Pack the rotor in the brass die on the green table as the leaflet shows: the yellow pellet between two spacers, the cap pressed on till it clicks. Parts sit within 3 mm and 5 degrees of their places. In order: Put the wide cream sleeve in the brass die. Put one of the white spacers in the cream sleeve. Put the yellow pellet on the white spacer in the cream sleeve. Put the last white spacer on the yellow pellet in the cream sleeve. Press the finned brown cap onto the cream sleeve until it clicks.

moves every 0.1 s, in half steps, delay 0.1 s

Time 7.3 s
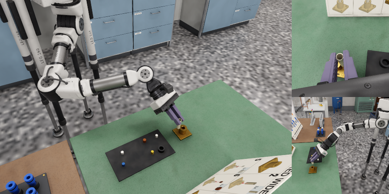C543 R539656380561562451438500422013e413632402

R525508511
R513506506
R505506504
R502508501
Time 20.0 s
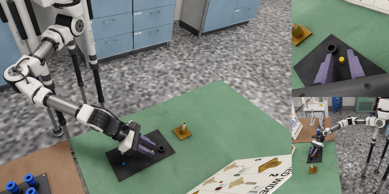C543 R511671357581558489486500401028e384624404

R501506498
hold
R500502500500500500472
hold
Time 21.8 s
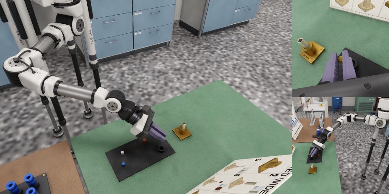C543 R523661366577559475469500405010e389612401

R571466553500536497500e576548494
R571470556500536497500e589536495
R563478552498532499500
R554490544500526500500
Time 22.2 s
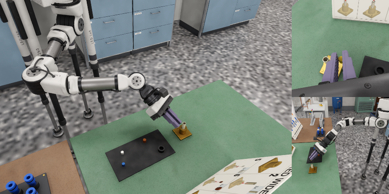C543 R537655377569558457447500415010e403620399

R536502529500518500500
R518512513500512500500
R505512504
hold
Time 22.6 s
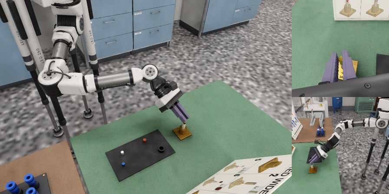C543 R543655382564558449438500422010e416624400

hold
hold
R498504499
R500508497
R501510498
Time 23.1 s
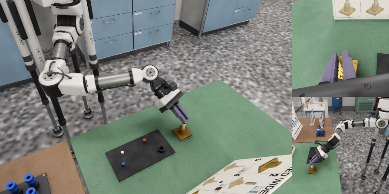C543 R543656382564558449438500422010e416624400

R502510501
R500508500
R498508499
hold
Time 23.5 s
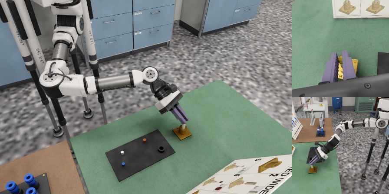C543 R543658382564558449438500422010e416626400

R500502500
hold
hold
R500500500500500500518
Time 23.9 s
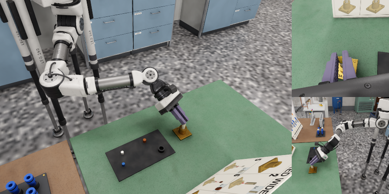C543 R543659382564558449438500422010e416626400

hold
hold
hold
hold
hold
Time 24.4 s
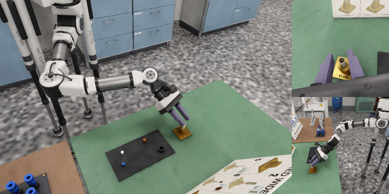C543 R543659382564558449438500422028e416626400

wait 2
R492490501500504500500
R479482500500506500500
R457482492502508501500
R436490479502512501500e449492498
R418498469502514501500e436494500
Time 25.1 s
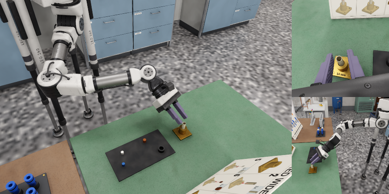C543 R539656382562558447435500424028e413625400

R409504464502516501500
R406510461503516503500
R408512460503518503500
R409514458503518503500e427502514
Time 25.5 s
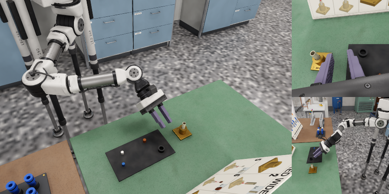C543 R522656375555560442427500431028e399625401

R409516458502516501500
R409518458502516501500
R409522458503518503500
R410524457503518503500e439506524
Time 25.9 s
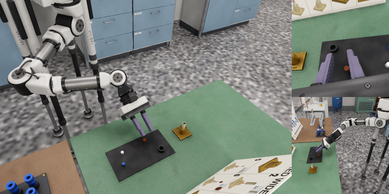C543 R503659367548561437420501440028e385627405

R415528458502516504500e442502524
R428530461500514503500
R447528470502512501500
R467524480502508501500
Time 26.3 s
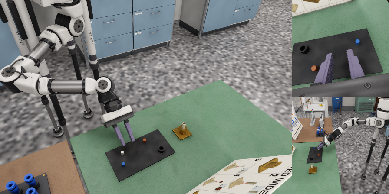C543 R486664359539562433414500450028e373628410

R485516487
R497510495500502500500
hold
hold
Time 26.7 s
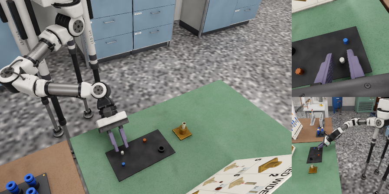C543 R482668356537563432412500453028e371630412

hold
R503512497
R505524494
R505524494
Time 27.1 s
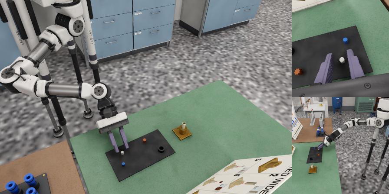C543 R482670356536563431412500453028e371631412

R501514496
R501506498
R500502500
R500500500
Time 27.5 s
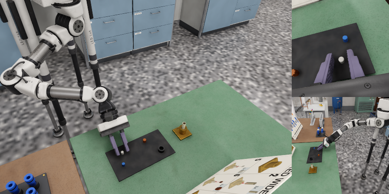C543 R483673355536563431412500453028e372633412

R498500499500500500472
hold
hold
hold
hold
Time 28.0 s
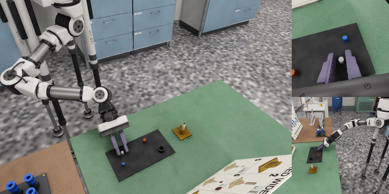C543 R483673355536563432412500453014e372633412

hold
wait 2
R505488504
R513476506
R534466516500496500500e524478481
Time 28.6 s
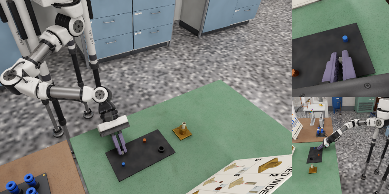C543 R483672355536563431412500453009e372633412

R554466526500492500500e535474475
R573464534500486500500e550478472
R585468539500484500500e558486473
R589468540500482500500e565484474
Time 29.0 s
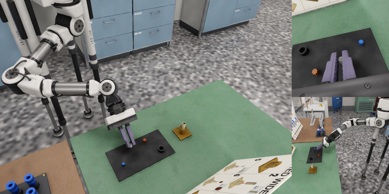C543 R492665359540563433414500449009e379629407

R591470542500482500500e566484475
R591472542500482500500e569482478
R592476543500482500500e569484481
R592478543498480499500e571482485
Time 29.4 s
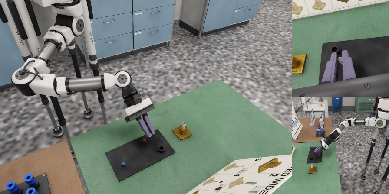C543 R511659367547563439421500439009e392625402

R592480543498480499500e570488489
R594480541501482498500e573488492
R591484542501482498500
R579490537500484500500
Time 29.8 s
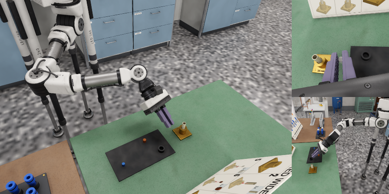C543 R530655376555563446430500429009e407622399

R562498530500488500500
R540508518500492500500
R519514509500494500500
hold
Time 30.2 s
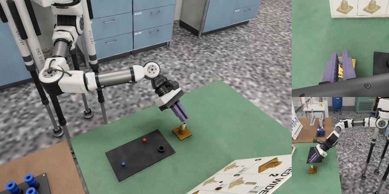C543 R543655382560563451436500423009e418621399

hold
hold
hold
R500506500
R499510502
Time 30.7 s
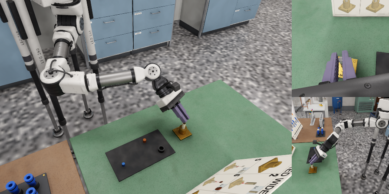C543 R543656382560563452437500422009e418622399

R499510502
R500508500
R500508500
R500508500
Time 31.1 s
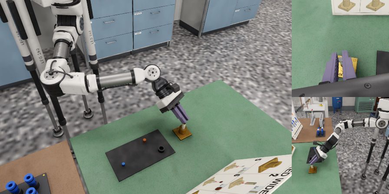C543 R543658382560563452438500422009e418623400

R500506500
hold
hold
R498496499
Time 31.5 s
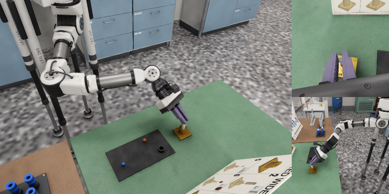C543 R543658382561563452438500422009e418624400

R496486502
R478482513
R461484524e466492497
R466492518e470496498
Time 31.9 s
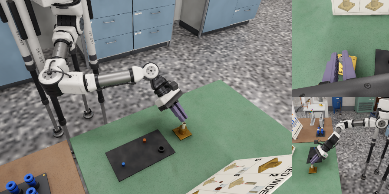C543 R541656384560563452438500422009e417623399

R485498508e487498500
hold
hold
hold
R515504492
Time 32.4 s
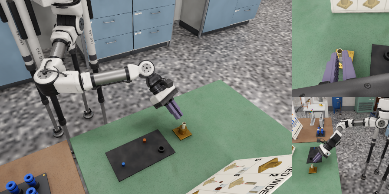C543 R537655386560563452437500422009e413622399

R528506482
R531508482
R523506486
R512504492
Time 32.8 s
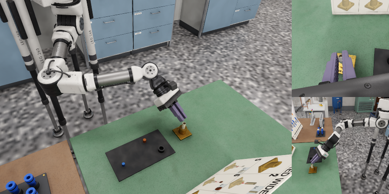C543 R542656383560564452438500422009e417622399

R507504495
R503506500
R500508500
R500508500
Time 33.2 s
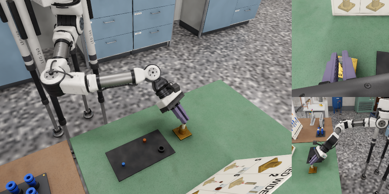C543 R544657382560563452437500422009e418623400

R500508500
R500506500
hold
hold
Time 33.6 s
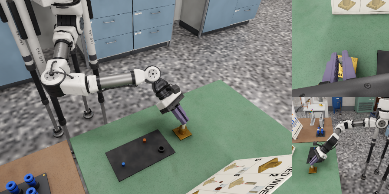C543 R543659382560563452438500422009e418624400

hold
R500500500500500500519
hold
R500498500
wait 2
